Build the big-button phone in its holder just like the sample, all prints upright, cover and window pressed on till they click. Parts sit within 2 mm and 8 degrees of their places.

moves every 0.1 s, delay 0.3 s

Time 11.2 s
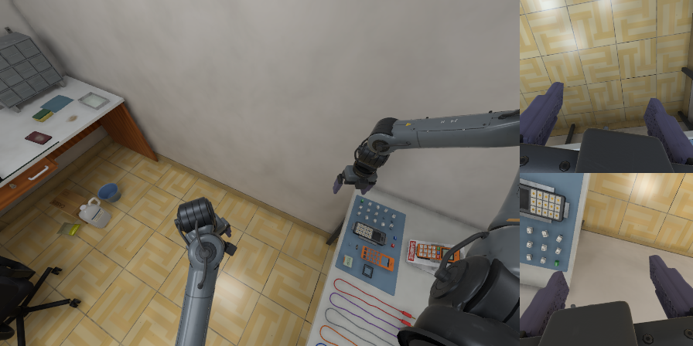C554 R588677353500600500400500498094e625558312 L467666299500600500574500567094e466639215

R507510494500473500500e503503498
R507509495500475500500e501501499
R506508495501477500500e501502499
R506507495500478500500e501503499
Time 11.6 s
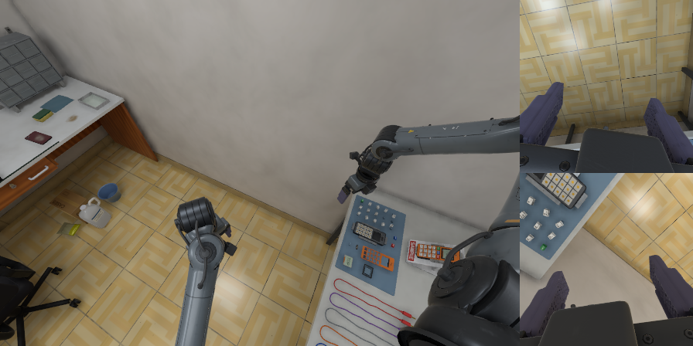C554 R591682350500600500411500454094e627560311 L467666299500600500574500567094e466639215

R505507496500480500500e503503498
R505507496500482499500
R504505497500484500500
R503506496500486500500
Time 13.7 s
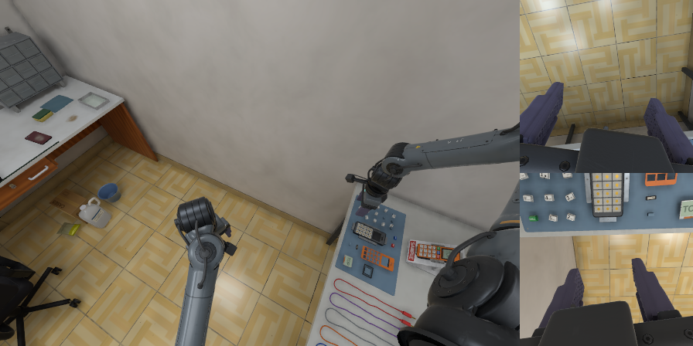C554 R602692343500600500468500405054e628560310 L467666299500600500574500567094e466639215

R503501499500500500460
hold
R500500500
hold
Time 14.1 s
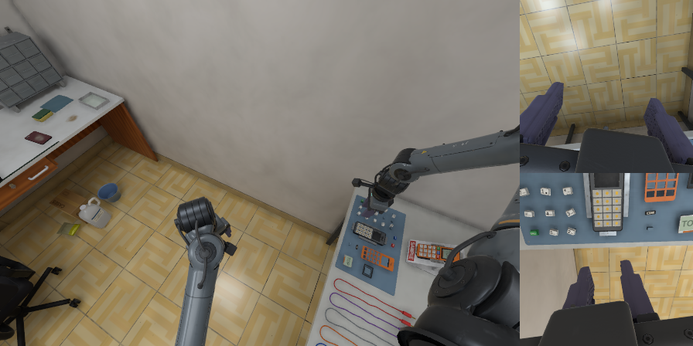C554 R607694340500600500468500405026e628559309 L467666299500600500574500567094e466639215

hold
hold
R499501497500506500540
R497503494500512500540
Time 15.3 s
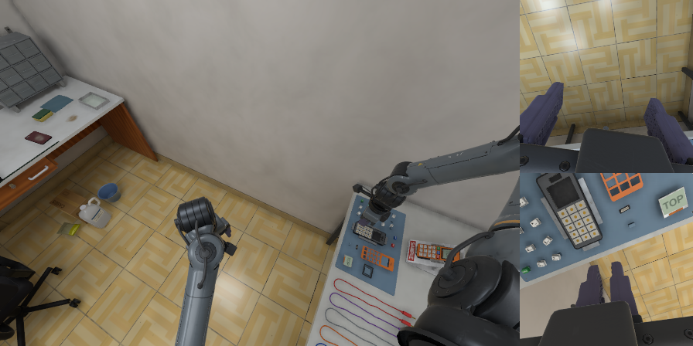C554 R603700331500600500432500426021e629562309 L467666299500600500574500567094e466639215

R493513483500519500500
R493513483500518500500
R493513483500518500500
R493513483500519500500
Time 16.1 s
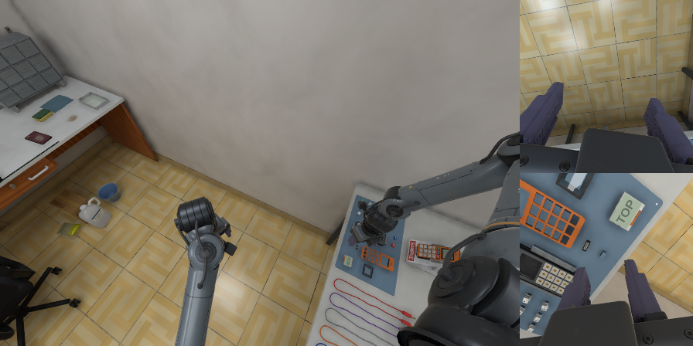C554 R597711315500600500403500476042e629572310 L467666299500600500574500567094e466639215

R493514483500519500500
R494514483500518500500
R494514484500518500500
R494513485500518500500
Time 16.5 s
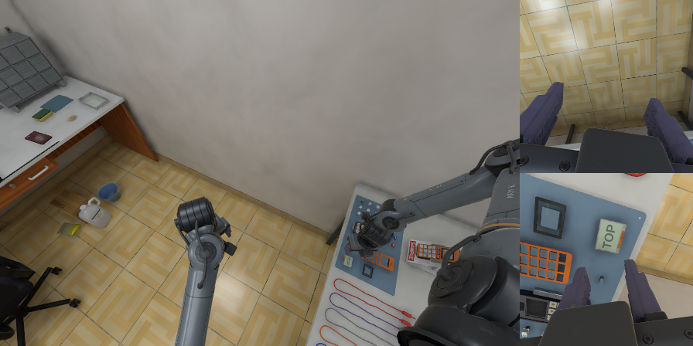C554 R594718307500600500400500505042e629579309 L467666299500600500574500567094e466639215

R495510489500516500500
R498506494500512500500
R499503498500507500500
hold
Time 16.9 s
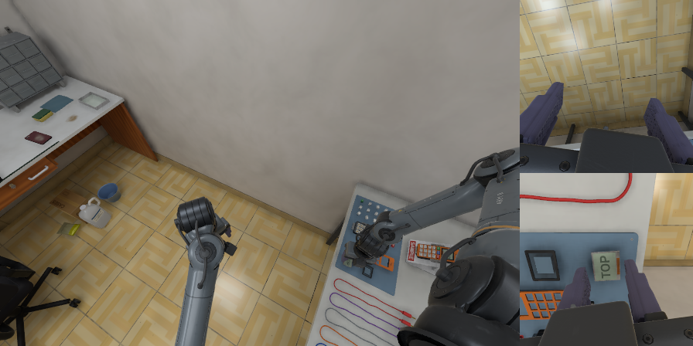C554 R591724301500600500405500532042e628587308 L467666299500600500574500567094e466639215

R500500500
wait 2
R500504500
R500507499
R499507499
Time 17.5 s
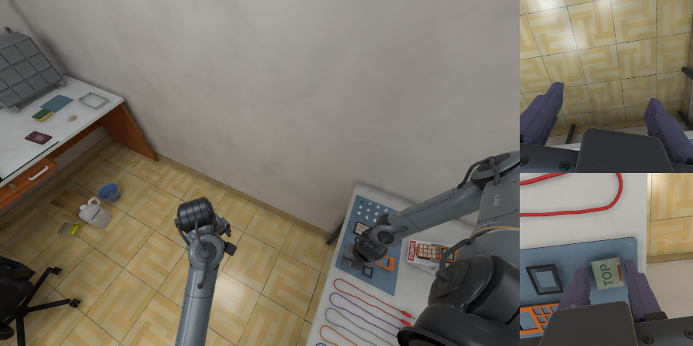C554 R591725300500600500409500540042e628589307 L467666299500600500574500567094e466639215

R499506499
R500504500
hold
hold
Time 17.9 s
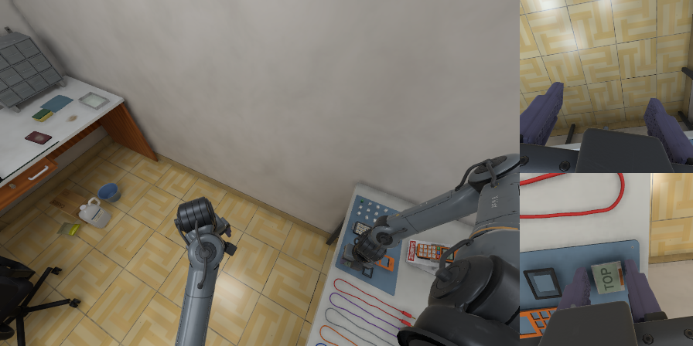C554 R591727299500600500408500540042e628591307 L467666299500600500574500567094e466639215

R500500500500500500489
hold
hold
hold
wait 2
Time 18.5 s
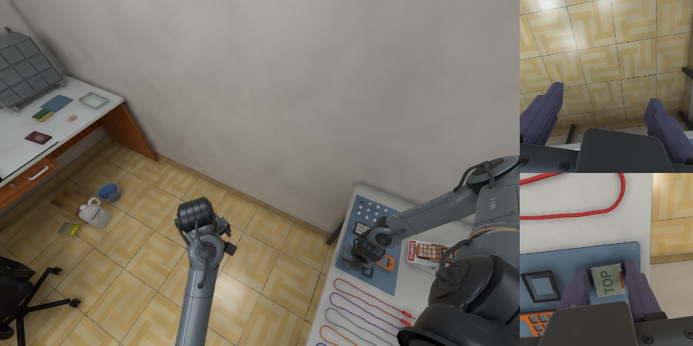C554 R591728299500600500408500540042e627592307 L467666299500600500574500567094e466639215

hold
R500500500500500500496
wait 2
R500498500
R500495500
R500492500
R501491501
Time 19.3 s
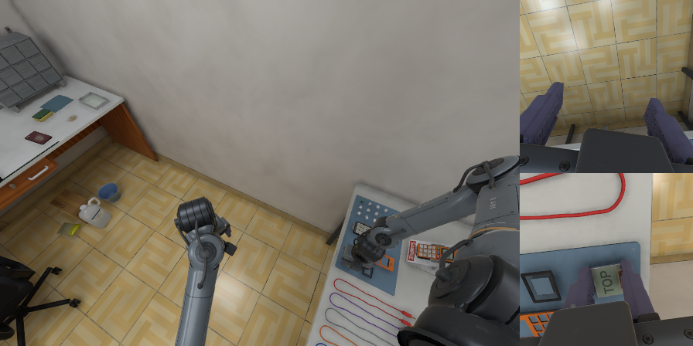C554 R591728299500600500408500540033e627592307 L467666299500600500574500567094e466639215

R506493504499500500500
R513495509498501500500
R523496517498502500500
R532497522497502500500
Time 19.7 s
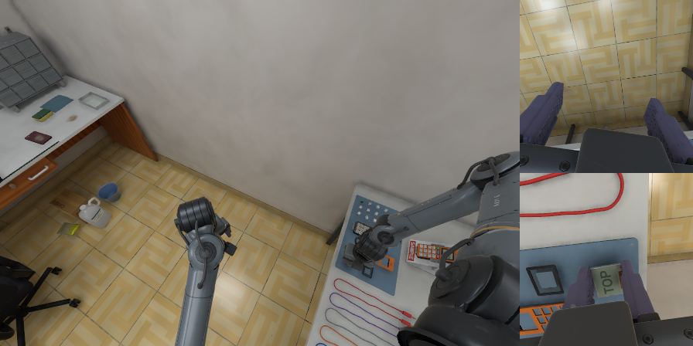C554 R591725299500600500408500540033e628589307 L467666299500600500574500567094e466639215

R537498525497501500500
R537498526497501500500
R536499525497502500500
R537500525498502500500
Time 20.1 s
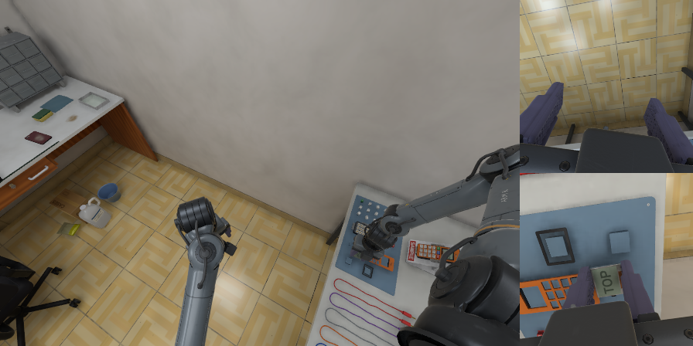C554 R603723307500600496409502542033e629583308 L467666299500600500574500567094e466639215

R536500524498502500500
R532501522497502500500
R522503516
R513504509498501499500
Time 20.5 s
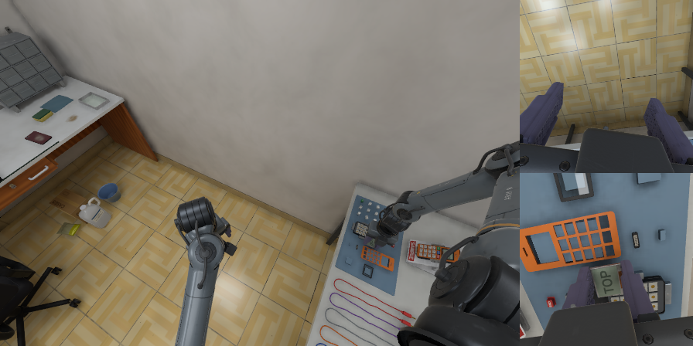C554 R619723319500600492411503545033e629580308 L467666299500600500574500567094e466639215

R506503503
hold
hold
R500504500
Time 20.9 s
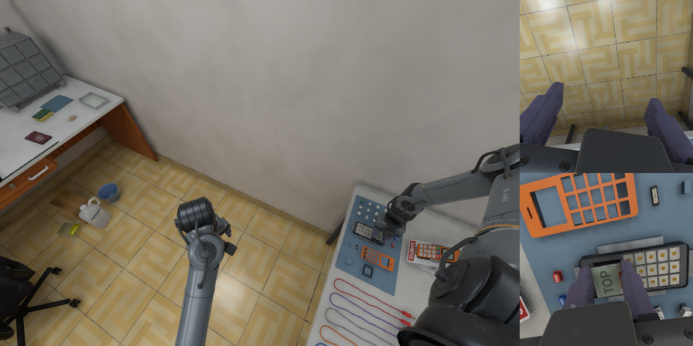C554 R628724325500599488412505546033e629583308 L467666299500600500574500567094e466639215

R499507500
R499506499
R500504500
R500502501
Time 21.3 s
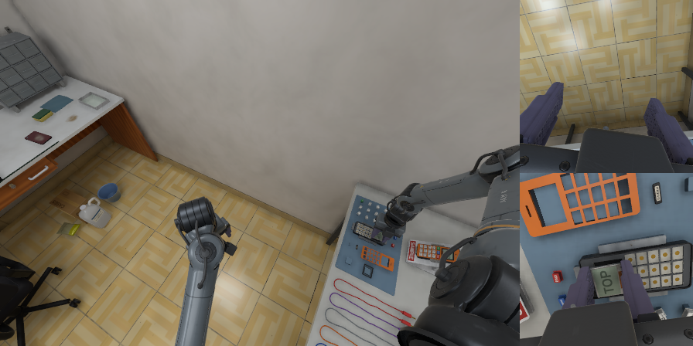C554 R628725325500599488412505546033e629584308 L467666300500600500574500567094e466639215

R499501502
hold
R499500501
hold
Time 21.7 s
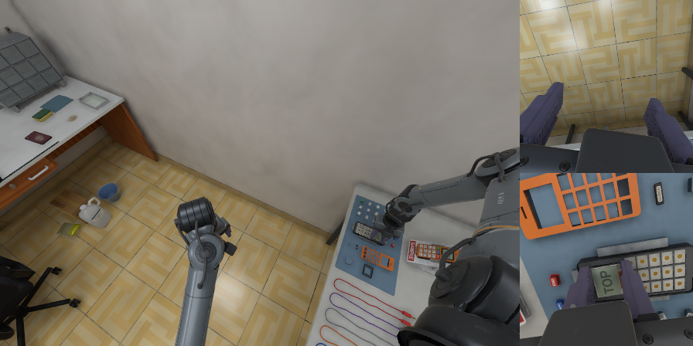C554 R628727325500599488412505546033e628586308 L467666299500600500574500567094e466639215

hold
R500501500503500501500
R500501500505500501500
R500501500505500501500
R500501500504500501510
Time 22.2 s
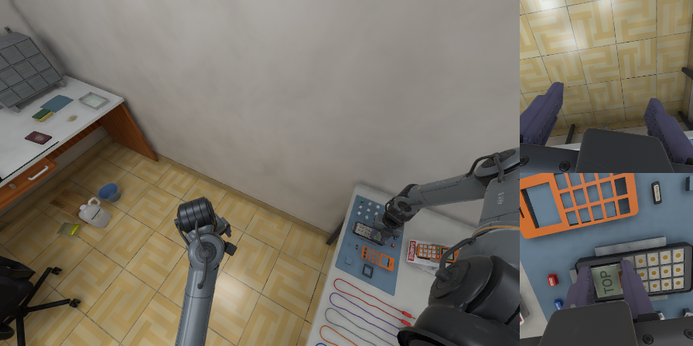C554 R628727325500599488412506546033e628586308 L467666299500600500574500567094e466639215

R500500500502500500506
hold
hold
hold
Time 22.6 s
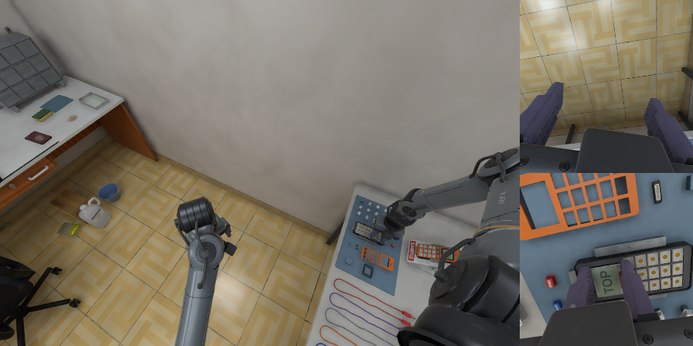C554 R628727325499600495412501547033e629585307 L467666299500600500574500567094e466639215

hold
hold
hold
R500496500
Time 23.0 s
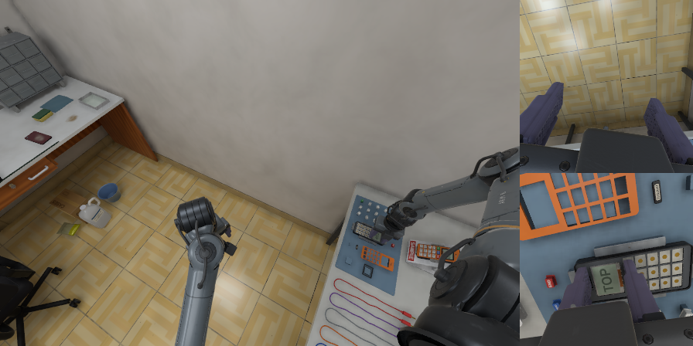C554 R628727325499600496412501547039e629585307 L467666299500600500574500567094e466639215

R499492500
R495492499501499500500
R488494497501498500475
R477496493501497500500
R468498491502497500500
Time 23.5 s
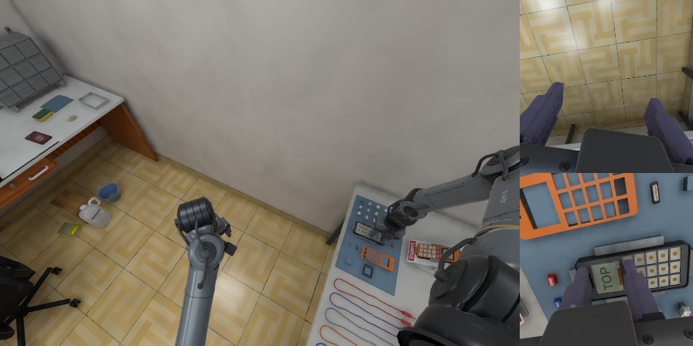C554 R627726325499600496412501547039e629583308 L467666299500600500574500567094e466639215

R465500490502497500500
R467502491501497500500
R477503494501497499500
R487504496501497499500
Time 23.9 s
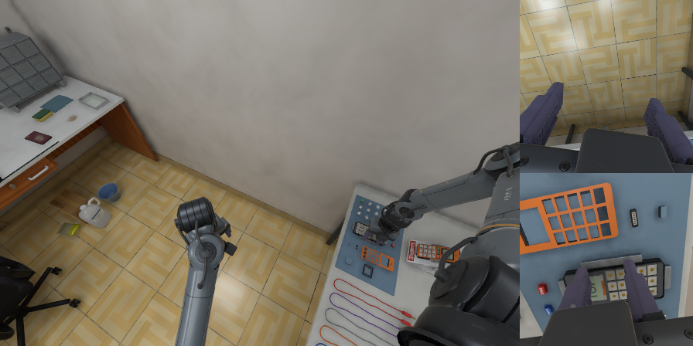C554 R618724322499600498410500543039e629581308 L467666300500600500574500567094e466639215

R494503498
hold
hold
R500505500
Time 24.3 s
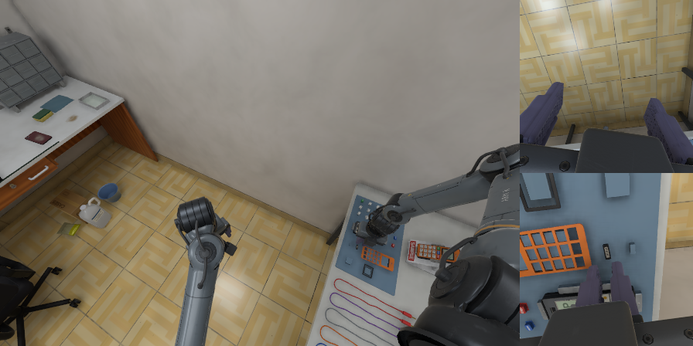C554 R607725320500600500408500539014e628584308 L467666299500600500574500567094e466639215

R499511500
R499512499
R500509500
R500505500
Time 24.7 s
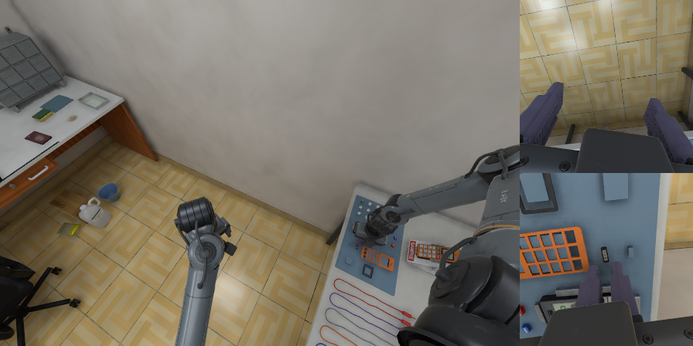C554 R607726320500600500408500539014e628585308 L467666300500600500574500567094e466639215

R500503500
hold
hold
R500500500500500500492
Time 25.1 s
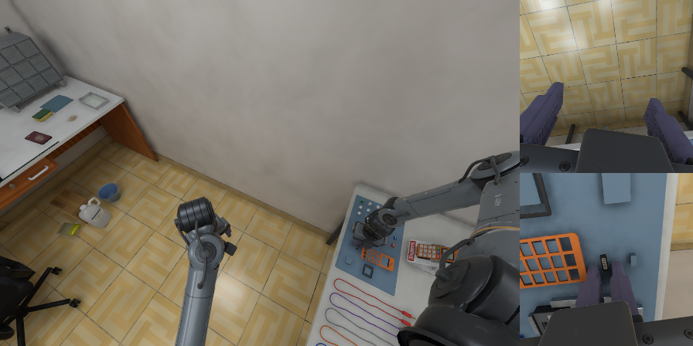C554 R607730319500600500408500539014e628589308 L467666299500600500574500567094e466639215

hold
hold
hold
hold
hold
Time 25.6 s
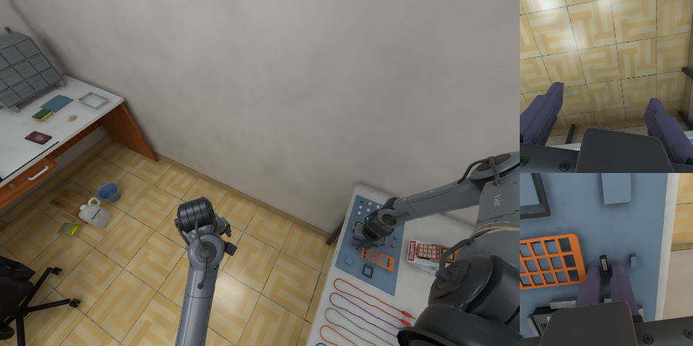C554 R607731319500600500408500539009e628589307 L467666299500600500574500567094e466639215

R500496500
R500492500
R501489501
R502487501
R508489502502501498500
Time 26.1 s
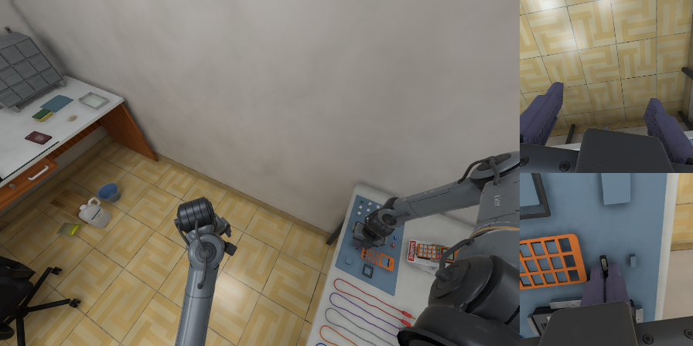C554 R607730319500600500408500539006e628589308 L467666299500600500574500567094e466639215

R518493505504502495500
R532495509504502494500
R544496513505502493500
R548498514505503492500
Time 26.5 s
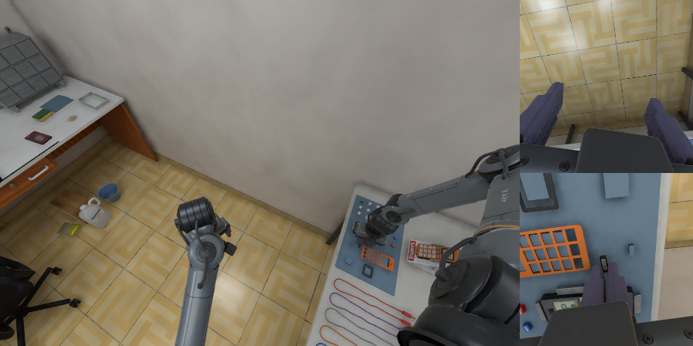C554 R608725320501600501408501539006e629583308 L467666300500600500574500567094e466639215

R545500513505503493500
R532503509504502494500
R519504505504502495500
R508503502
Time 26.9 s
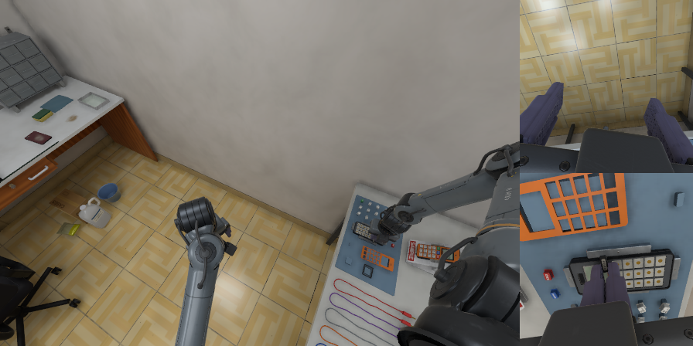C554 R626723325512599508410508543006e629580308 L467666300500600500574500567094e466639215

hold
R500500500500500499500
hold
hold
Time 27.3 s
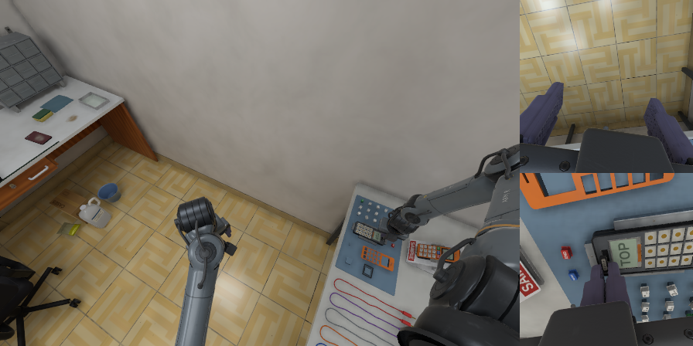C554 R636724328519597513412511546006e630582308 L467666299500600500574500567094e466639215

R500503500
R500506500
R499506500
R500504500
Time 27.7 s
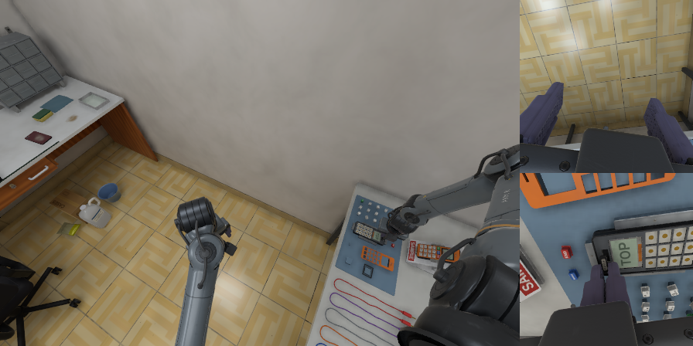C554 R636724328520597513412512546006e629582308 L467666299500600500574500567094e466639215

R500502501
R498501500
R498501499
hold
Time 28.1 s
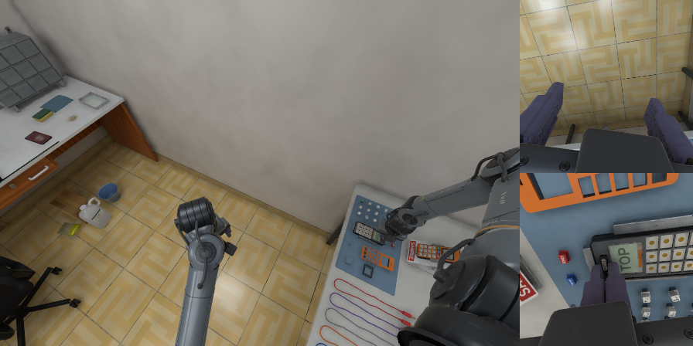C554 R636727328520597513412512546006e629584307 L467666299500600500574500567094e466639215

hold
R499500499500500500506
hold
R499501500
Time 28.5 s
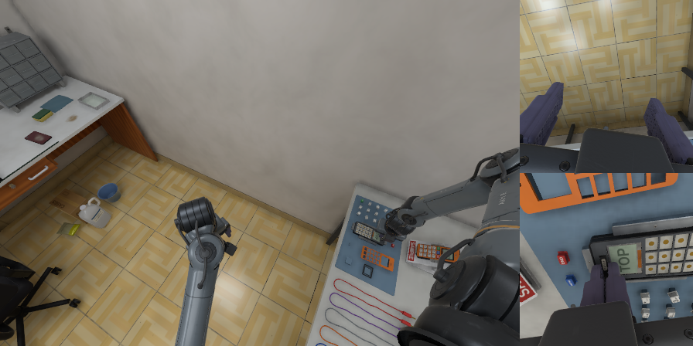C554 R635727328520597513412512546006e629585307 L467666300500600500574500567094e466639215

hold
hold
hold
hold
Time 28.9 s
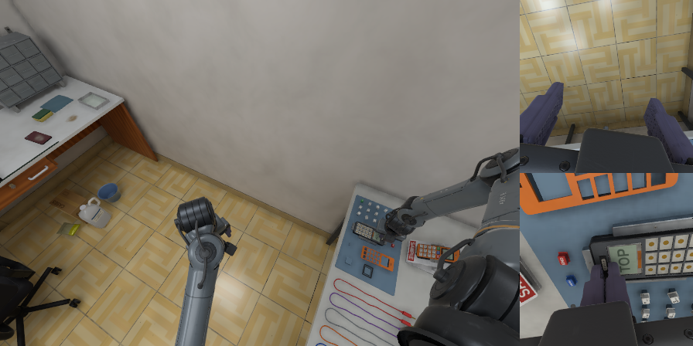C554 R635727327521597513412513546011e629585307 L467666299500600500574500567094e466639215

hold
R498499501
R499497501
R500494500
R501492500500499500508
R501494502499494500500
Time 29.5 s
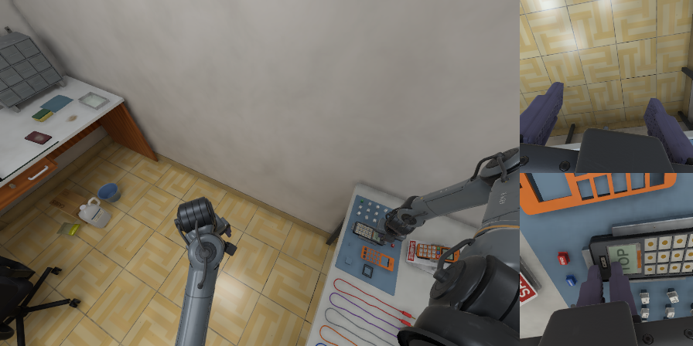C554 R635726327520597513412512546012e629584307 L467666299500600500574500567094e466639215

R500497503498488501500
R500498504498484501500
R500498506497482500500
R500499508497482500500
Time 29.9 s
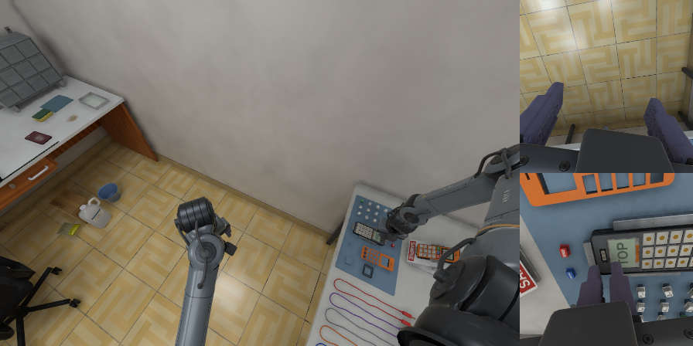C554 R635724328519597513409512540013e629582308 L467666299500600500574500567094e466639215

R499499508497482501500
R500499507497481501500
R500498507497481501500
R499499507497482501500
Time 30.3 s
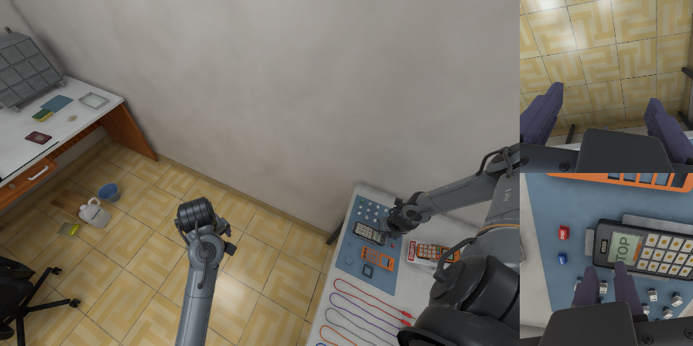C554 R635723331515598513402513513020e630581308 L467666300500600500574500567094e466639215

R499499507497482500500
R500499507497481500500
R500499507497481501500
R500500507497482501500
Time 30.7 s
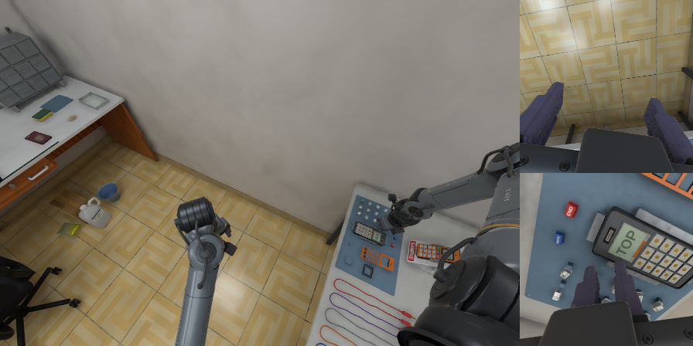C554 R635723334510599512402512484020e629580308 L467666299500600500574500567094e466639215

R499500507497482501500
R499500507498482501500
R500500507498482500500
R500501507497482500500
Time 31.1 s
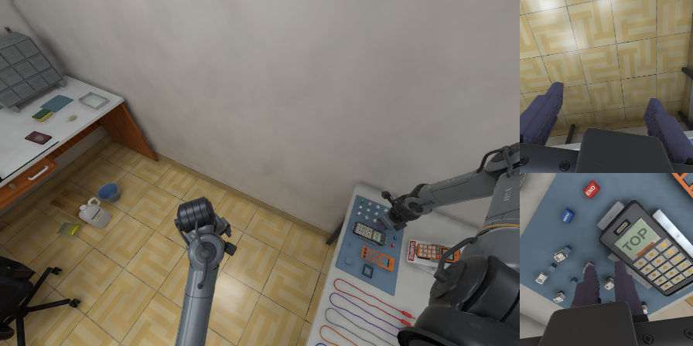C554 R635722337506599509411509456020e629581308 L467666299500600500574500567094e466639215

R500501506497481501500
R500501506497481501500
R500501506497482500500
R500501507497482500500
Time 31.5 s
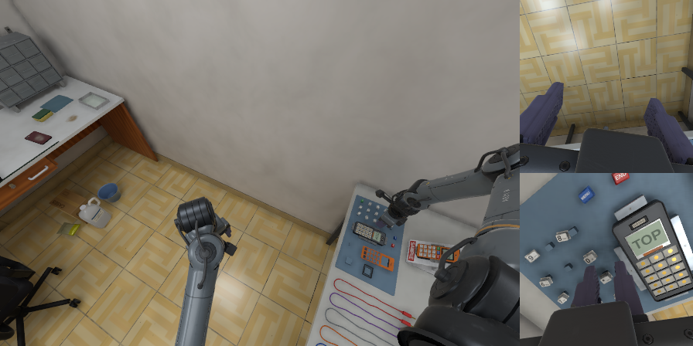C554 R634723340503600507427506432020e629582308 L467666299500600500574500567094e466639215

R500501506497482500500
R500502504497484501500
R500502502498488501500
R500501501499493500500
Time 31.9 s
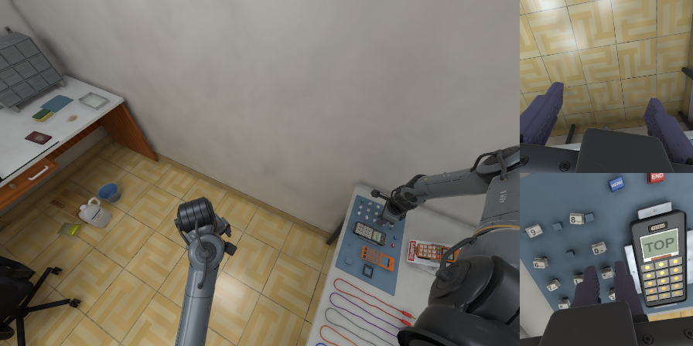C554 R635723343501600502449502414020e628585308 L467666299500600500574500567094e466639215

hold
hold
hold
R501504500500501500500
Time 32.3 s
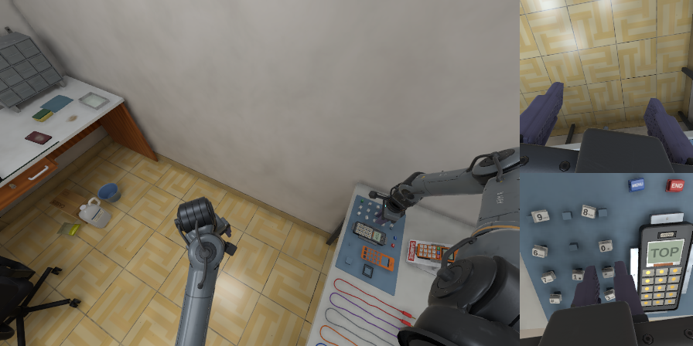C554 R634724344500600500463500407020e628587308 L467666299500600500574500567094e466639215

R500508499500502500500
R499508499e496507502
R500506500
R500503502
R500502499
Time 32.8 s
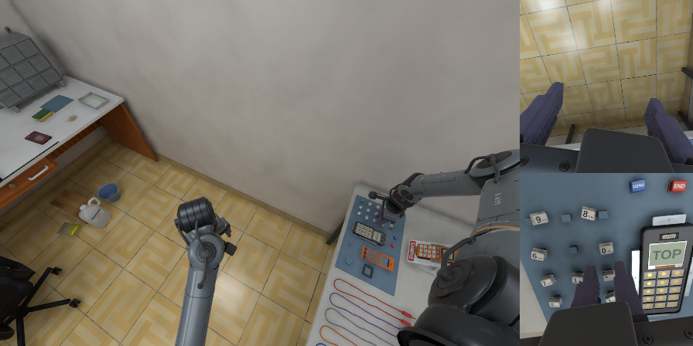C554 R634725344500600499462499408020e627589308 L467666299500600500574500567094e466639215

R500501500
R500501500500500500489
hold
hold
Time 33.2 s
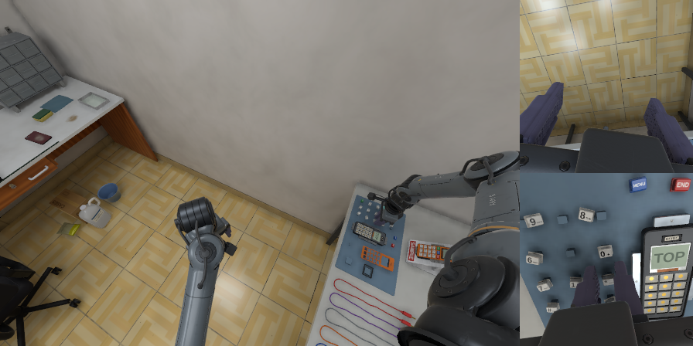C554 R635727344500600500461499408020e626590309 L467666299500600500574500567094e466639215

hold
hold
hold
hold
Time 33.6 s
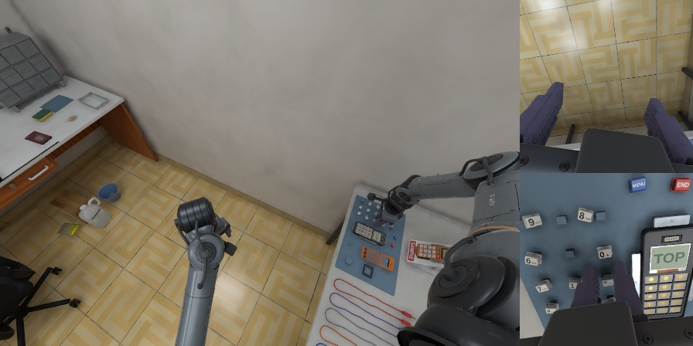C554 R634728344500600500461499408015e626591309 L467666299500600500574500567094e466639215

R500498500
R500495500
R500493500
R499492500
R495492499502501498500
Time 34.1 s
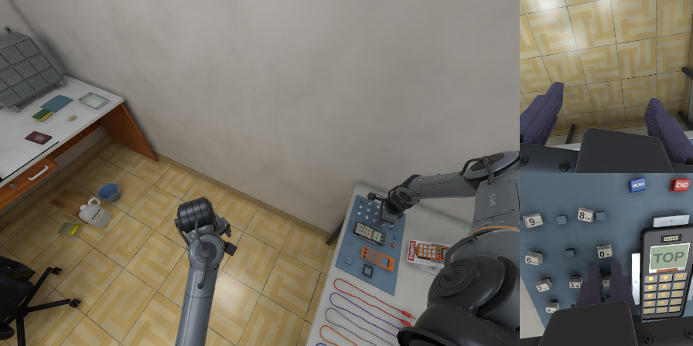C554 R635727344500600500461500408013e626590309 L467666299500600500574500567094e466639215

R489494497503502495500
R479496495503502494500
R470497493503503493500
R467498492504503493500
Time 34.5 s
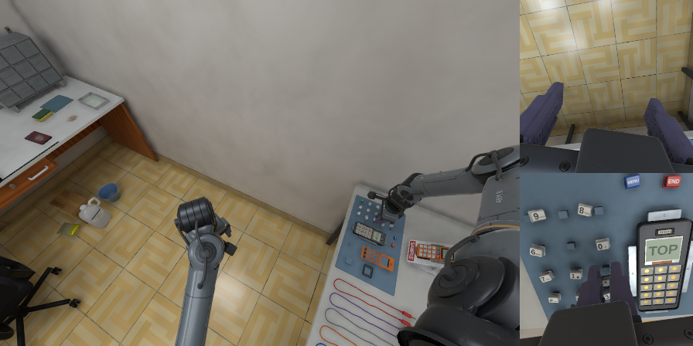C554 R633724343502600502460502408013e627586309 L467666300500600500574500567094e466639215

R469500492504503493500
R479504494503503494500
R487506497503502496500
hold
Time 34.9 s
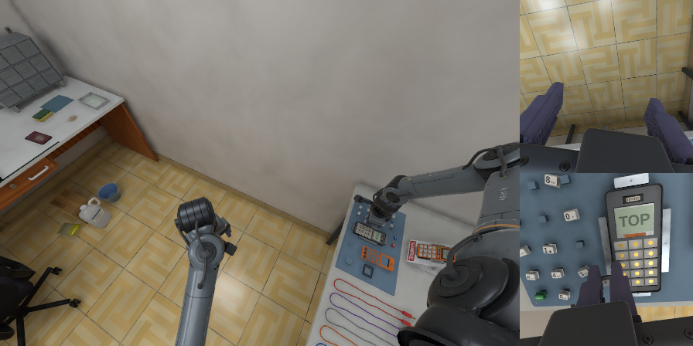C554 R620722340513599507457512410013e627584310 L467666299500600500574500567094e466639215

R499501500500500499500
hold
hold
R500503500
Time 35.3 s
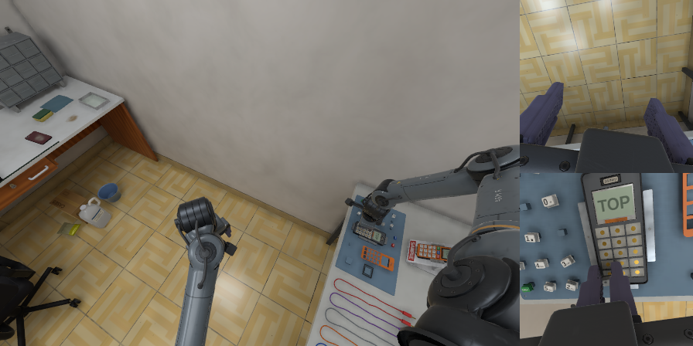C554 R615724339518598510456517412013e626587310 L467666299500600500574500567094e466639215

R500506500
R500506500
R500503500
R500501499
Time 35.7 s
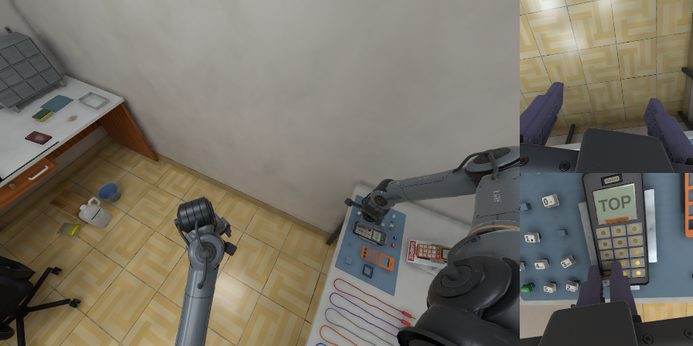C554 R615725339519598509456517412013e625588310 L467666300500600500574500567094e466639215

R499501499
R498501499
hold
hold
